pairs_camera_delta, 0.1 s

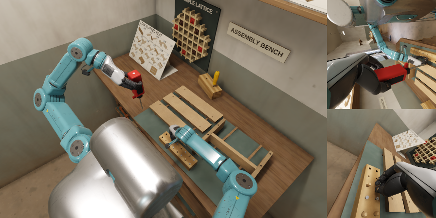R 57 165 1030, 0 64 77, -26 -74 62, 0, tips 15 38 124, 24 54 126, 6 52 125. L -112 -112 757, 68 8 73, -51 -66 55, 36, tips 16 -21 124, 23 -72 126, 7 -71 125. Base. Camera 959, 0 -64 -77

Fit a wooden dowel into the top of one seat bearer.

R: position x=+0 y=-4 z=-4 thumb thumb_x=+0 thumb_y=+4 thumb_z=-1 index index_x=-1 index_y=-3 index_z=-1 middle middle_x=+0 middle_y=-1 middle_z=+0 | L: position x=+0 y=+0 z=+0 grip=-15 thumb thumb_x=+4 thumb_y=-36 thumb_z=-13 index index_x=-2 index_y=+20 index_z=-6 middle middle_x=-1 middle_y=+19 middle_z=-7 | base forward=+0 left=+0 turn_left=+0.0
